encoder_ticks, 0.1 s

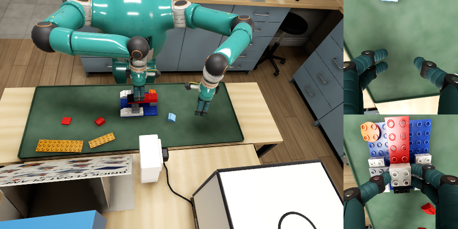R joints 131 44 -77 95 -74 93 -99, 480 -2 83, 2 0 -100, 100 -1 2, 25, tips 0 -22 144, 12 21 146, -12 21 146. L joints 129 72 -85 87 -73 94 -151, 566 244 92, 0 0 -100, -97 25 0, 40, tips 0 29 145, 12 -28 146, -12 -28 147. Torso joints 356. Base. Camera 1027 -29 778, -52 18 -83, 15 98 12
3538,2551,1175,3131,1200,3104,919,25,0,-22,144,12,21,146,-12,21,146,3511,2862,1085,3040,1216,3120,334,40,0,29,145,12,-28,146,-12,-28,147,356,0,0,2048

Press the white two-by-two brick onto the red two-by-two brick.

3537,2550,1174,3127,1200,3105,915,27,0,-24,144,12,22,146,-12,22,146,3511,2862,1084,3039,1216,3120,334,40,0,29,146,12,-28,146,-12,-28,147,356,0,0,2048
